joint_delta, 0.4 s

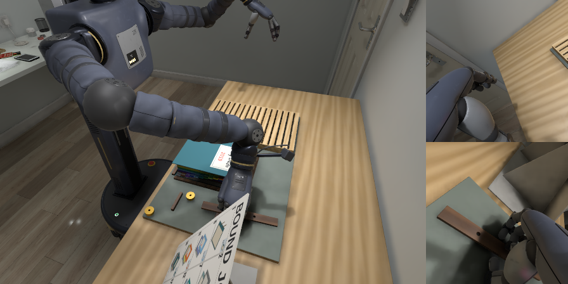R joints 94 38 -120 78 72 -89 129, 583 -366 12, -7 0 -100, 6 -100 -1, 19, tips 16 23 106, 17 71 108, 6 43 74, -10 40 66, -21 39 60. L joints 60 62 -30 116 65 -97 37, 514 325 249, 0 0 -100, -100 0 0, 96, tips 15 12 123, 21 -106 124, 4 -106 125, -12 -107 122, -28 -104 102. Torso joints 634. Base. Camera 634 -723 578, -23 72 -65, 96 29 -2

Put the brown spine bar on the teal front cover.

R498500500499499502501493t501505500i501495500m500500500r500500500l500500500
